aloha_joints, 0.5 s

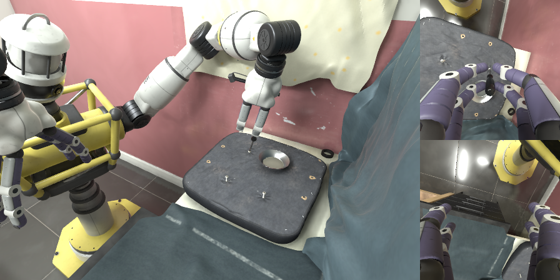R joints 126 20 -65 101 126 -115 -30, 479 -83 218, 0 0 -100, -58 81 0, 202, tips 29 -117 235, 29 116 235, -29 116 235, -29 -116 235. L joints 160 38 -141 75 -48 115 139, 640 563 220, -27 11 -96, -48 85 23, 11, tips 29 19 235, 29 -18 235, -29 -22 235, -29 24 235. Torso joints 221. Camera 1106 -33 672, -62 53 -58, 65 76 0
[2.799, 0.660, -2.463, 1.308, -0.834, 2.010, 2.429, 0.06, 0.029, 0.019, 0.235, 0.029, -0.018, 0.235, -0.029, -0.022, 0.235, -0.029, 0.024, 0.235, 2.204, 0.354, -1.132, 1.769, 2.191, -2.011, -0.529, 1.00, 0.029, -0.117, 0.235, 0.029, 0.116, 0.235, -0.029, 0.116, 0.235, -0.029, -0.116, 0.235, 0.221]

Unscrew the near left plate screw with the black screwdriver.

[2.816, 0.650, -2.512, 1.294, -0.858, 2.014, 1.496, 0.06, 0.029, 0.019, 0.234, 0.029, -0.018, 0.235, -0.029, 0.026, 0.209, -0.029, -0.026, 0.209, 2.202, 0.354, -1.132, 1.771, 2.190, -2.010, -0.529, 1.00, 0.029, -0.117, 0.235, 0.029, 0.116, 0.235, -0.029, 0.116, 0.235, -0.029, -0.116, 0.235, 0.222]
